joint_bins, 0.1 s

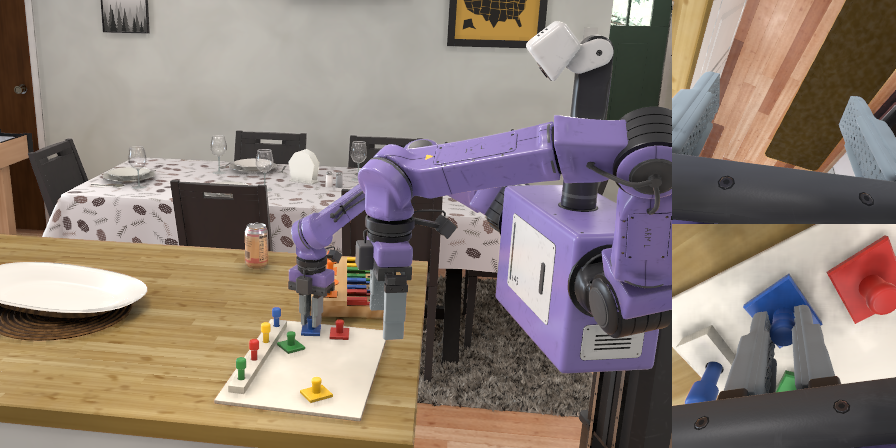R joints 119 63 42 102 -59 -79 -3, 491 -358 40, 0 0 -100, -83 55 0, 18. L joints 170 28 22 108 -4 -89 55, 441 225 304, 0 0 -100, 0 100 0, 94. Torso joints 828. Base. Camera 659 1235 757, -13 -95 -29, -99 13 2

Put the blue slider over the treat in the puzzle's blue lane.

130 128 128 128 129 126 128 1 128 128 128 128 128 128 128 255 128 128 128 128
